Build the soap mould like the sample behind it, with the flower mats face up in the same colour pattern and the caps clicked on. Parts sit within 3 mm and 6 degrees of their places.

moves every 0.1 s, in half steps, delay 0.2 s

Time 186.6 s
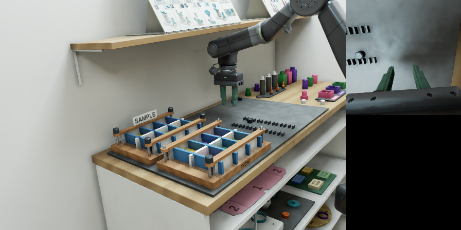C517 R552591556500600500428500569040e601500487

R528504601
R528504599
R527502592
R524500576
R519498560
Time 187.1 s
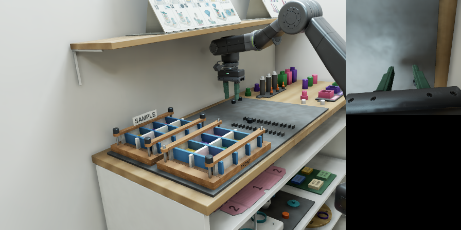C517 R560593584500600500428500569040e600514505

R511498539
R505498518
R504498506
hold
hold
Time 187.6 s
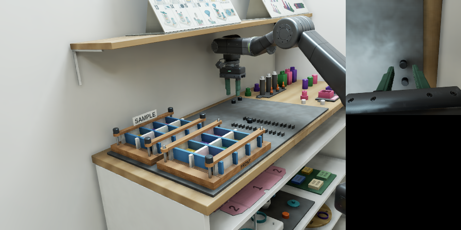C517 R563593596500600500428500569040e600522512

hold
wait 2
R500496496
R500496494
hold
hold
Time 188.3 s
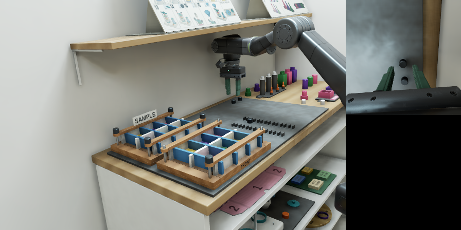C517 R563593596500600500428500569040e600521512

hold
R502512500
R502524500
R502532498
R502532498
R500524498
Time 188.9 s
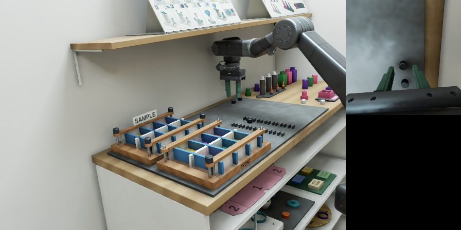C517 R563597596500600500428500569040e599522512

R500516498
hold
hold
hold
R502498500500500500460
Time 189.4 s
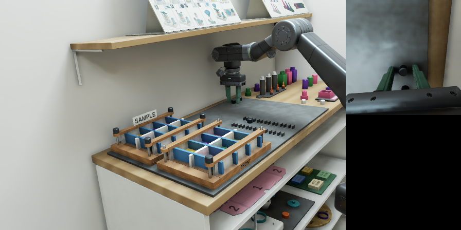C517 R563602596500600500428500569040e599523513

hold
hold
hold
hold
hold
hold
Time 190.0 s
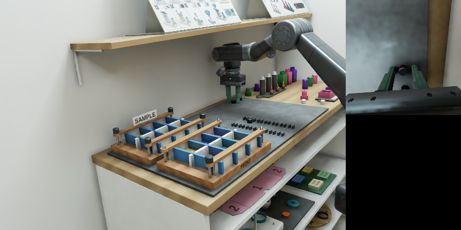C517 R563602596500600500428500569019e599523513

hold
R502494496
R503486490
R506480472
R508478446
R508480422
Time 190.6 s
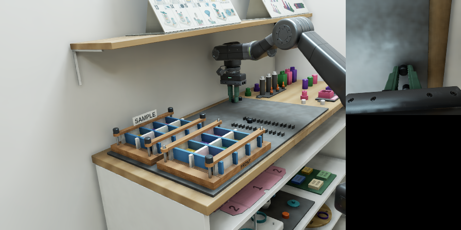C517 R564599594500600500428500569018e600520510

R504482404
R494482397
R486482395
R480484396
R474484398
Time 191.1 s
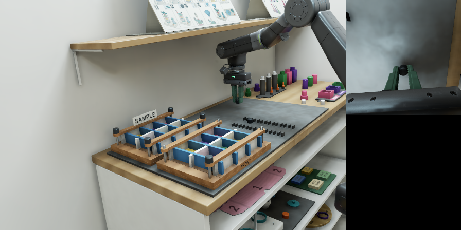C517 R563595568500600500428500569018e604501492

R470484399
R466482401
R462480403
R459478405
R457476406
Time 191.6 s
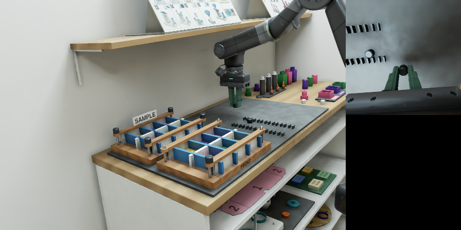C517 R554590540500600500428500569018e605491475

R455474408
R453474410
R451470412
R449468414
R449464414
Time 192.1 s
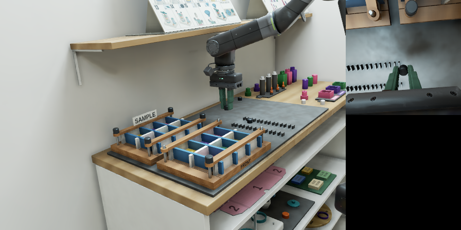C517 R540583515500600500428500569018e605487461

R449466414
R446468416
R442472417
R442478415
R440484415
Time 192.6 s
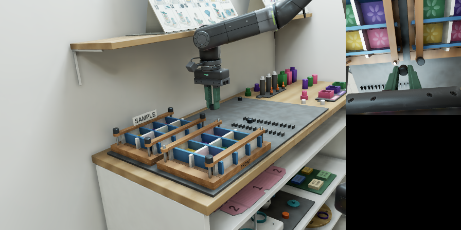C517 R525575491500600500428500569018e603486451

R438490417
R438496417
R436502417
R436506419
R436512421
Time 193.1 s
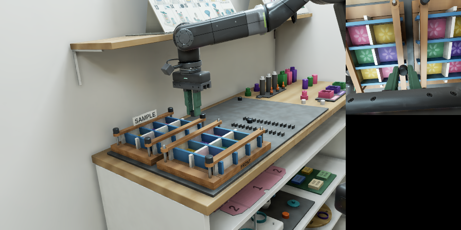C517 R507573468500600500428500569018e593491443

R438518427
R441522433
R450520444
R465516459
R480514476
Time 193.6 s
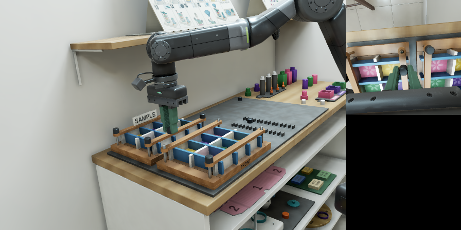C517 R490578448500600500428500569018e579500435

R493514491
R500510498
hold
hold
hold
